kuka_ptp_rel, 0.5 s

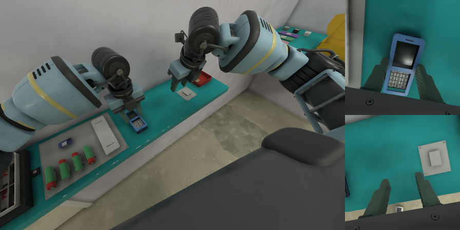R joints 113 49 -68 114 -105 93 48, 543 -212 108, 35 9 -93, 24 -97 0, 43. L joints 114 7 -79 80 -99 98 85, 535 -17 32, -1 -2 -100, 24 -97 2, 46. Torso joints 328. Camera 208 -31 402, 57 -26 -78, -42 -91 0

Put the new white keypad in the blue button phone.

R: PTP_REL {A1 0.01, A2 0.06, A3 0.02, A4 0.06, A5 0.03, A6 0.03, A7 0.00}
L: PTP_REL {A1 -0.52, A2 0.04, A3 -0.34, A4 -0.02, A5 -0.42, A6 -0.52, A7 -0.08}
L: GRIP(36.9)
